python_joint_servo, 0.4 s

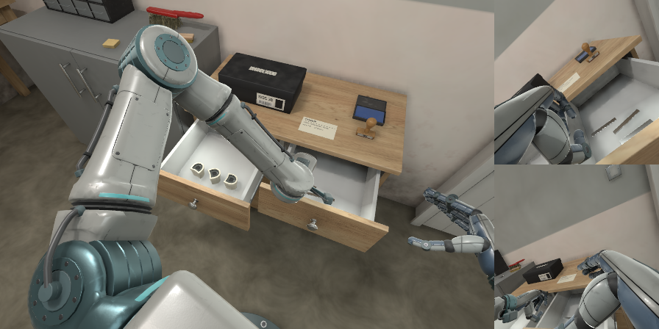R joints 132 69 20 120 68 -27 -86, 499 -114 350, 1 91 -40, 97 9 21, 93, tips 15 -10 122, 21 103 119, 4 105 123, -13 105 119, -28 101 98. L joints 115 32 32 116 11 67 -71, 554 154 192, 21 4 -98, -96 -19 -21, 7, tips 17 -29 104, 18 -67 105, 7 -36 87, -9 -32 78, -18 -32 70. Torso joints 698. Camera 110 44 816, 49 35 -80, 59 -81 0
right.servo_j([2.306, 1.209, 0.341, 2.094, 1.191, -0.476, -1.498])
right.gripper.move(0.093)
right.move_thumb(0.015, -0.010, 0.122)
right.move_index(0.021, 0.103, 0.119)
right.move_middle(0.004, 0.105, 0.123)
right.move_ring(-0.013, 0.105, 0.119)
right.move_little(-0.028, 0.101, 0.098)
left.servo_j([2.004, 0.562, 0.565, 2.025, 0.191, 1.163, -1.241])
left.gripper.move(0.007)
left.move_thumb(0.017, -0.029, 0.104)
left.move_index(0.018, -0.067, 0.105)
left.move_middle(0.007, -0.036, 0.087)
left.move_ring(-0.009, -0.032, 0.078)
left.move_little(-0.018, -0.032, 0.070)
torso.move(0.698)

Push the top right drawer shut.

right.servo_j([2.305, 1.208, 0.342, 2.093, 1.192, -0.476, -1.498])
left.servo_j([1.921, 0.321, 0.431, 2.253, -0.348, 1.803, -1.049])
left.gripper.move(0.008)
left.move_thumb(0.017, -0.028, 0.104)
left.move_index(0.017, -0.066, 0.105)
left.move_ring(-0.009, -0.031, 0.078)
left.move_little(-0.017, -0.032, 0.070)
